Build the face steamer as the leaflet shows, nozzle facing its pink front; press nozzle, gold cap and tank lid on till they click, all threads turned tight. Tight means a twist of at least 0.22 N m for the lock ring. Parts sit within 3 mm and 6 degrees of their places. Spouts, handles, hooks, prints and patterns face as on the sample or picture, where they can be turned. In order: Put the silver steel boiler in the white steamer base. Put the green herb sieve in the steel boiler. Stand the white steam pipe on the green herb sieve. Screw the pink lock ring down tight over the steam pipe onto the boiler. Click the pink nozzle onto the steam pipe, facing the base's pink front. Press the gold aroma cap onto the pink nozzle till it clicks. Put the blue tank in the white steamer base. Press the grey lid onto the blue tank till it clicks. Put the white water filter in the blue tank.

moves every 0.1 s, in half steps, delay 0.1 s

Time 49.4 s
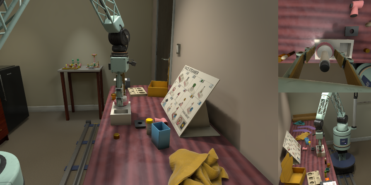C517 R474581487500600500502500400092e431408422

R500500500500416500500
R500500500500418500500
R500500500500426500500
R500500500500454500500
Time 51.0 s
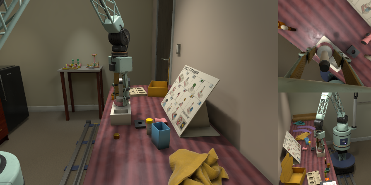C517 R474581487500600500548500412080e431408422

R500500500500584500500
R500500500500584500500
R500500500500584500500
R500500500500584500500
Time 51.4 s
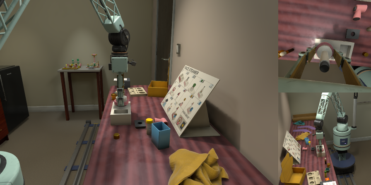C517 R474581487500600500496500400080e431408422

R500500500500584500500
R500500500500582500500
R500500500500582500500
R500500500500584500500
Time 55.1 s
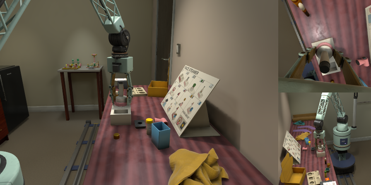C517 R474582487500600500594500465083e432408423

hold
R500500500500492500500
R500500500500464500500
R500500500500434500500
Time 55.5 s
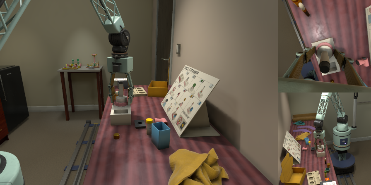C517 R474582487500600500595500467092e432408423

R500500500500420500500
R500500500500418500500
R500500500500418500500
R500500500500420500500
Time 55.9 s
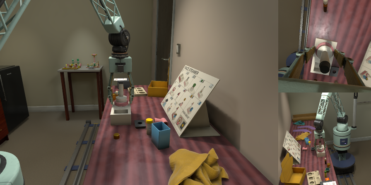C517 R474582487500600500596500528092e432408423

R500500500500420500500
R500500500500420500500
R500500500500420500500
R500500500500420500500
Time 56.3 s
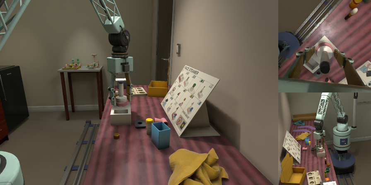C517 R474582487500600500564500577092e432408423

R500500500500418500500
R500500500500420500500
R500500500500440500500
R500500500500472500500
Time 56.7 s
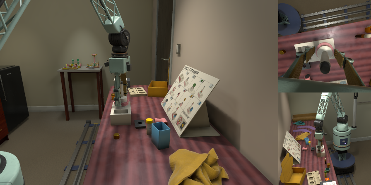C517 R474582487500600500517500599092e432408422

hold
R500500500500502500460
R500500500500502500460
R500500500500500500460
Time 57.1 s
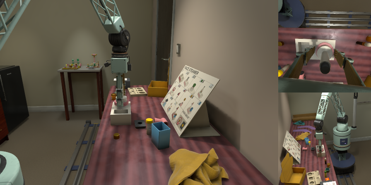C517 R474582487500600500504500600091e432408422

R500500500500500500460
R500500500500500500490
R500500500500500500490
R500500500500500500490
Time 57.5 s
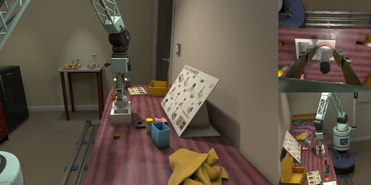C517 R474582487500600500504500600080e432408422

R500500500500522500500
R500500500500554500500
R500500500500574500500
R500500500500580500500
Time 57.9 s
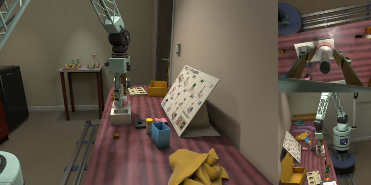C517 R474582487500600500536500593080e432408422

R500500500500580500500
R500500500500580500500
R500502500500576500500
R500502500500568500500
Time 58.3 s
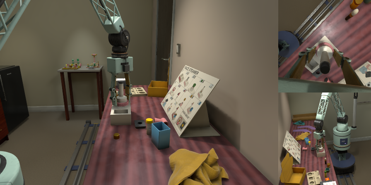C517 R474582487500600500578500563080e432408423

R500502500500552500500
R500502500500534500500
R500502500500524500500
R500502500500522500500
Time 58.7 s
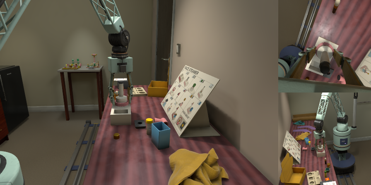C517 R474582487500600500594500533080e432408423

R500502500500518500500
hold
hold
R500500500500500500500
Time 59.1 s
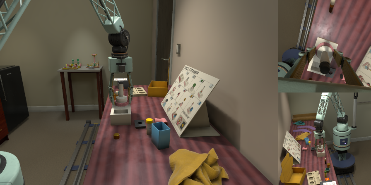C517 R474582487500600500597500526080e432408423

hold
hold
hold
R500500500500500500518
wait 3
R500498500
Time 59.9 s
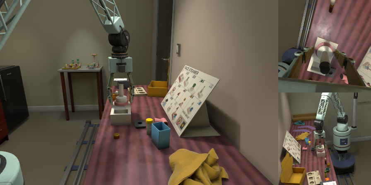C517 R474582487500600500597500526098e432408423

R500482500497504500500
R500458500492506500500
R500430500487504499500
R500410500482502499500
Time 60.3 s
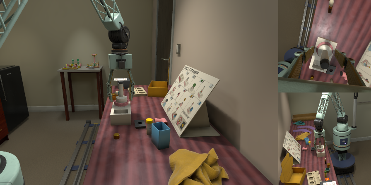C517 R474576487500600497597500524099e430407422

R500398497477500497500
R501396499477500497500
R510416484472502497500
R525444466469502497482
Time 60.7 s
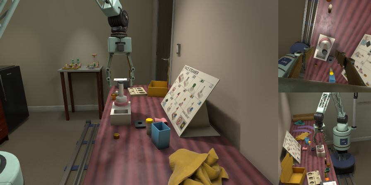C517 R474555487502599483597501523099e424403418

R544488445472502497500
R554520426475502497500
R562544421476502499500
R565548423476500496500
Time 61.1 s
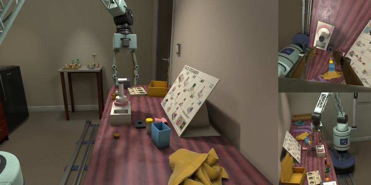C517 R485554472503593464598505521080e430407422

R571550429476500496500
R578552439475500494500
R586554450475500494500
R590552460475500494500
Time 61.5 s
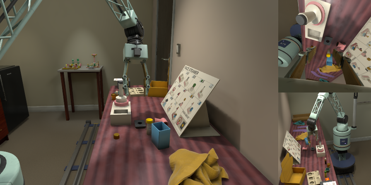C517 R499563460504587451598506519081e439413427

R593550469477500494500
R595552476480500494500
R586552481482498493500
R573552486482498493500
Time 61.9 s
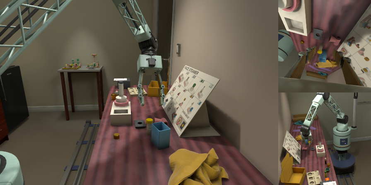C517 R518573454504579439598508517080e455428436

R549544490484498493500
R531534491486498494500
R513522496
R506516500494496497500
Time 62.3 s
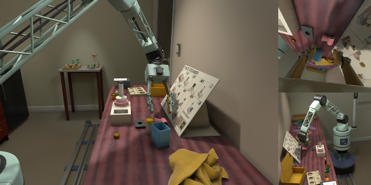C517 R527582452505572431599507515080e464442443

R500506500
hold
hold
R501520499
